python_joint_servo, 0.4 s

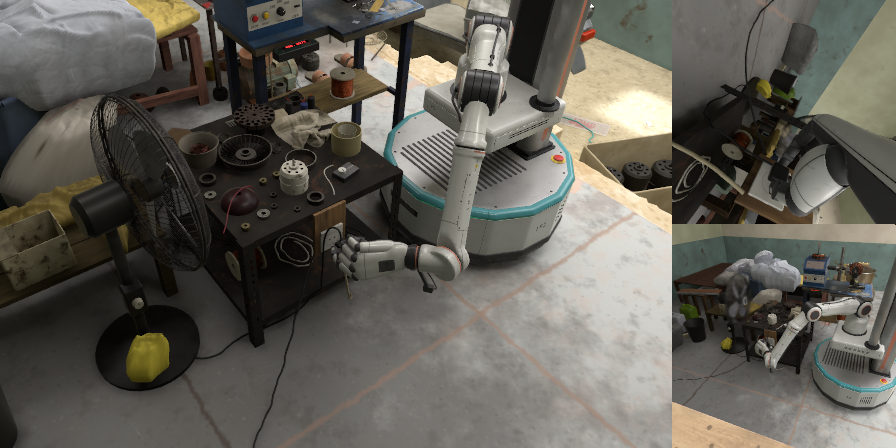R joints -42 80 66 125 -99 -85, 672 175 314, 8 -98 -21, 100 8 2, 12, tips 22 42 176, 23 87 178, 9 64 89, -15 61 79, -31 59 73. Torso joints 100. Camera 1324 1106 1447, -41 -61 -68, -84 55 1
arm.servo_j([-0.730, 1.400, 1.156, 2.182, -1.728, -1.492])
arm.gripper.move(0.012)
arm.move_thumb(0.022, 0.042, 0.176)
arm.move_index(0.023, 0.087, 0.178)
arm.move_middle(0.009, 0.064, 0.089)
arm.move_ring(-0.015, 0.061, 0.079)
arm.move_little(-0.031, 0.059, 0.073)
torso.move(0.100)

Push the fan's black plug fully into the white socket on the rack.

arm.servo_j([-0.728, 1.391, 1.179, 2.174, -1.725, -1.480])
arm.gripper.move(0.000)
arm.move_thumb(0.027, 0.081, 0.161)
arm.move_index(0.029, 0.048, 0.161)
arm.move_ring(-0.014, 0.061, 0.080)
